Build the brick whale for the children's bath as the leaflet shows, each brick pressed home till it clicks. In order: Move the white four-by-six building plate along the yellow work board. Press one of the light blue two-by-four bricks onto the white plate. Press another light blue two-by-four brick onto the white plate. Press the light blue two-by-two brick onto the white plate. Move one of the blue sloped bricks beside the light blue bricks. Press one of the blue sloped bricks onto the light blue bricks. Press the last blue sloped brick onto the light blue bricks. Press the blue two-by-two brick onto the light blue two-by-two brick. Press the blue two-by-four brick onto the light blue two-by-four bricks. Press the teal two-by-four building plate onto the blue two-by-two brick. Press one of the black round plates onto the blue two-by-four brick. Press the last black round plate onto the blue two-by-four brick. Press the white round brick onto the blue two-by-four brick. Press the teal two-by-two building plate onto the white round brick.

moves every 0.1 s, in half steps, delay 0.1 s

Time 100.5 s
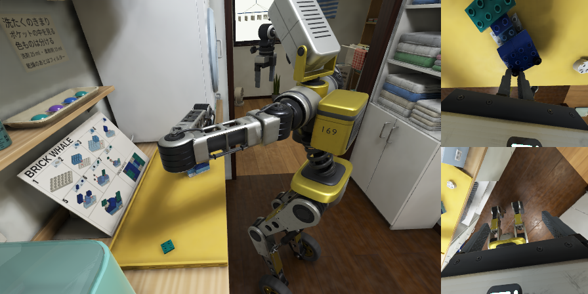C532 R549573500500600500567500575110e610531536 L479629426499600500525500597015e470569355

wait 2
L500506500
L500500500499500499510
L500500500500500500509
L500496500
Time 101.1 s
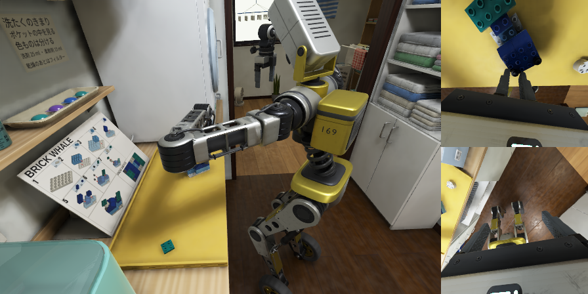C532 R548574500500600500567500575110e610531536 L479629426500600499525501597025e470569355

L500482500
L500470503500500500503
L500474514500498500500
L499484533500492500510
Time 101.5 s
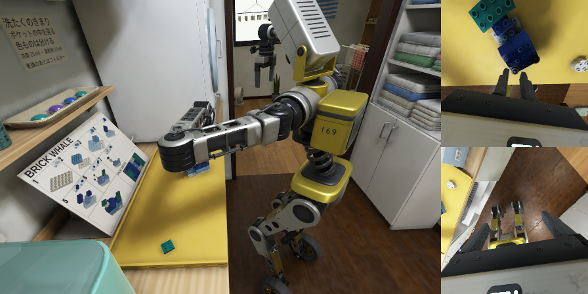C532 R548573500500600500567500575110e610531536 L479626427499600500525500597024e470568355

L498492565500484497500e471490570
L500498592500478500508e466486601
L500500606500476500500
L500502606500474500503
